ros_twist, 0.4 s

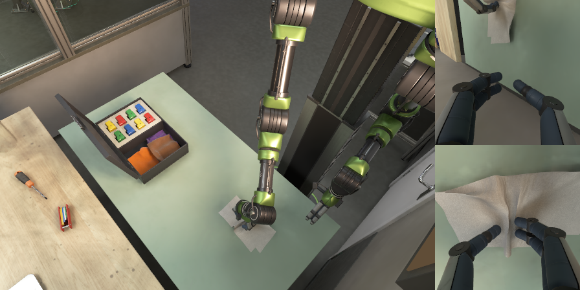R 465 37 872, 0 1 -100, 0 100 1, 22, tips 0 -19 144, 12 20 146, -12 20 146. L 282 233 977, 67 0 -74, -74 0 -67, 18, tips 0 18 145, 12 -17 146, -12 -17 146. Base. Camera 850 246 2084, -39 -39 -83, -74 67 3

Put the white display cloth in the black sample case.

right_twist: {linear: {x: 0.001, y: -0.001, z: -0.008}, angular: {x: 0.00, y: 0.00, z: 0.00}}
right_gripper: {position: 0.029}
right_thumb: {thumb_x: 0.000, thumb_y: -0.018, thumb_z: 0.007}
right_index: {index_x: 0.000, index_y: 0.013, index_z: 0.002}
right_middle: {middle_x: 0.000, middle_y: 0.013, middle_z: 0.004}
left_twist: {linear: {x: 0.000, y: 0.000, z: 0.000}, angular: {x: 0.00, y: 0.00, z: 0.00}}
left_gripper: {position: 0.019}
left_thumb: {thumb_x: 0.000, thumb_y: 0.000, thumb_z: 0.000}
left_index: {index_x: 0.000, index_y: 0.000, index_z: 0.000}
left_middle: {middle_x: 0.000, middle_y: 0.000, middle_z: 0.000}
cmd_vel: {linear: {x: 0.000, y: 0.000}, angular: {z: 0.000}}
